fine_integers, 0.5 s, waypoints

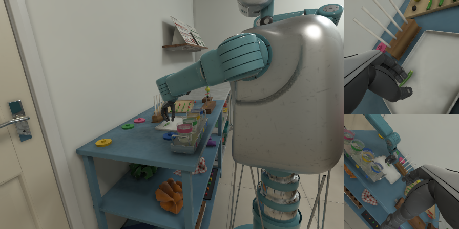R 301 -342 331, 0 0 -100, 87 50 0, 96, tips 15 -12 123, 21 106 124, 4 106 125. L 598 -71 46, -10 0 -99, -99 5 10, 22, tips 15 -28 124, 21 -65 125, 5 -65 126. Base. Camera -103 705 378, 63 -72 -28, -76 -64 -7
30084,-34225,33082,15685,27209,-16,9600,1505,-1204,12307,2120,10565,12425,407,10633,12532,59750,-7140,4558,21177,-22213,-1131,2171,1498,-2830,12411,2133,-6499,12548,465,-6504,12550,0,0,0

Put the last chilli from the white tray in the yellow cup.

30078,-34242,33086,15685,27208,-16,9600,1500,-1198,12309,2123,10560,12426,403,10630,12534,61929,-7196,2907,21665,-22705,-131,2187,1462,-2842,12475,2156,-6504,12497,468,-6495,12553,2,-5,0
